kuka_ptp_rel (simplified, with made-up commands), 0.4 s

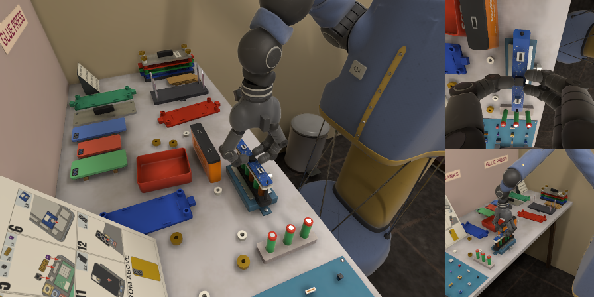R joints 134 6 -116 110 -55 34 14, 620 129 97, 0 0 -100, -100 0 0, 17, tips 0 -21 158, 15 18 160, -15 18 160. Torso joints 491. Camera 842 524 530, -26 -70 -66, -93 37 -2

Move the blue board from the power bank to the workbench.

PTP_REL {A1 0.22, A2 0.06, A3 0.15, A4 -0.09, A5 -0.16, A6 0.32, A7 -0.10}
GRIP(12.7)
